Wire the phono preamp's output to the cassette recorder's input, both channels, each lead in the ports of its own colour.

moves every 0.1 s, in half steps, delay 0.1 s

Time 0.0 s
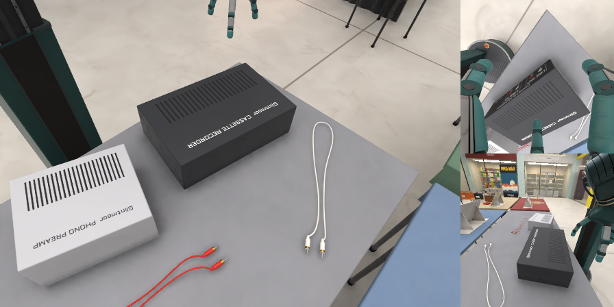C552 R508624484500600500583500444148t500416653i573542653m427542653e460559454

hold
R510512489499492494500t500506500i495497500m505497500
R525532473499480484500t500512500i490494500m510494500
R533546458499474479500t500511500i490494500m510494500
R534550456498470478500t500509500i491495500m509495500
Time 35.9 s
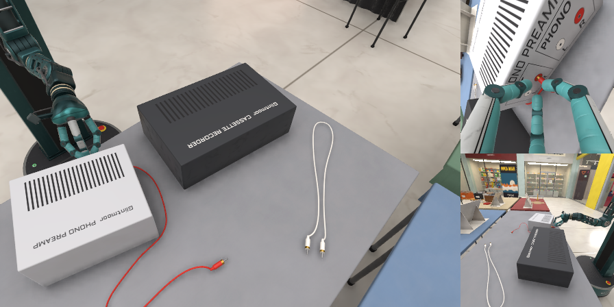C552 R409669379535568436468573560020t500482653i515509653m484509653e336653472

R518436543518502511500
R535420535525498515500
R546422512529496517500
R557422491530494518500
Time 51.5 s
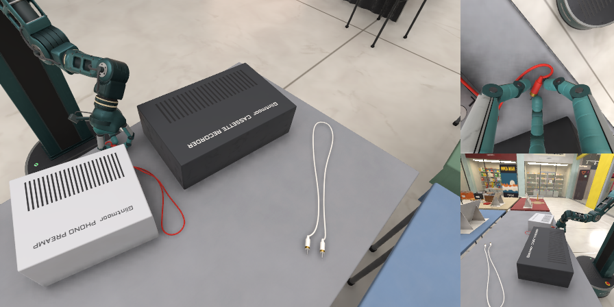C552 R421687402500600500544500590025t500480653i518510653m482511653e373635453

R499452499490494498500t500507497i490494495m510494495
R497458500480486497500t500513494i483490491m517490491
R497478500472482497500t500499501i501501501m499500501
R496490499468480495500t500495503
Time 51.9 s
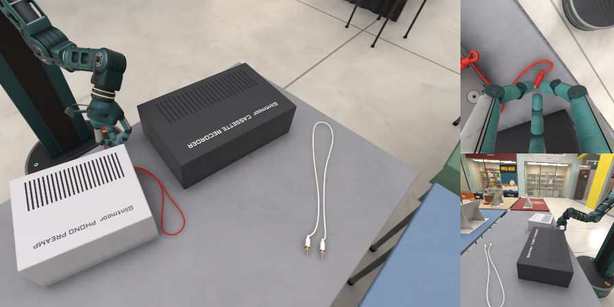C552 R421680401502600492539506592006t500487650i509505649m491505649e371637455

R496492499468480495500
R494494500469478494500
R496494499469478494500
R494496500469478494500
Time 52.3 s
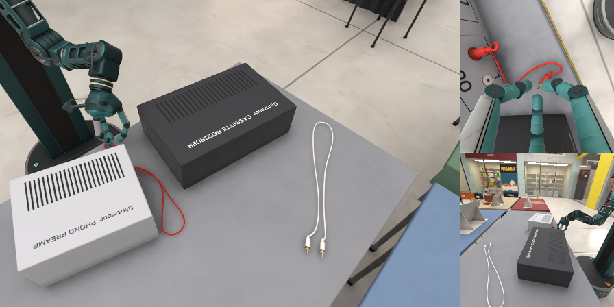C552 R420678400508595470526527593018t500482653i515509652m485509652e363644463

R494498500468478495500
R494500500468478495500
R494500500469478494500
R493500501469478494500
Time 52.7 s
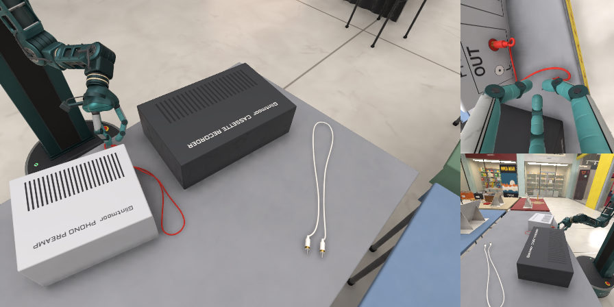C552 R419677400518585451512547587019t500482653i516509652m485509652e352649470

R492500500470476495500
R492502500472474494500
R490502501472474494500
R490502501473472495500
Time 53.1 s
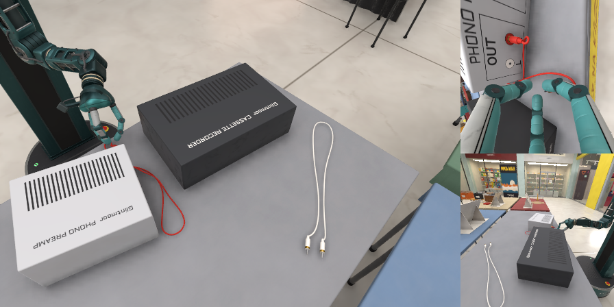C552 R418677399531572438500565576019t500482653i516509652m485509652e341653476

R490502501476472498500
R489502503477470500500
R489502503479466501500
R487502504486464503500
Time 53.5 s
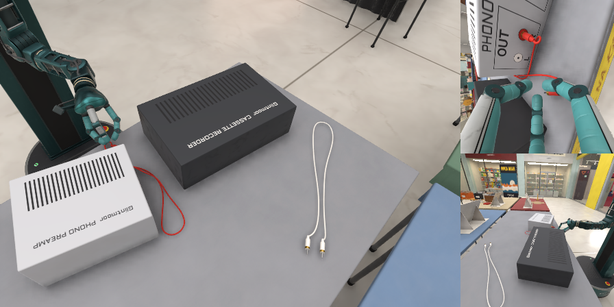C552 R417677400545560434487578562019t500482653i516509652m485509652e330654480

R487500504491464506500
R486498505497462506500
R486494505499462504500
R484490510500462506500
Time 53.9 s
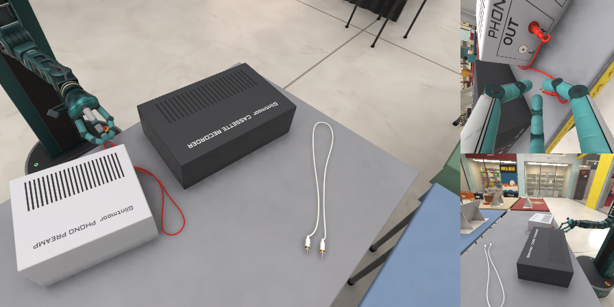C552 R414677401560558444469581550019t500482653i516509652m484509652e324654485

R483490514500462508500
R481492518497464514500
R484494518496470518500
R496506510498478521500
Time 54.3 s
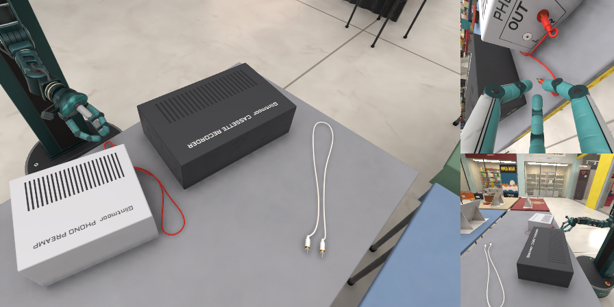C552 R411675404569561461452579538019t500482653i516509652m484509652e324654487

R508516500500484520500
R511512497498492513500
R506506497
hold
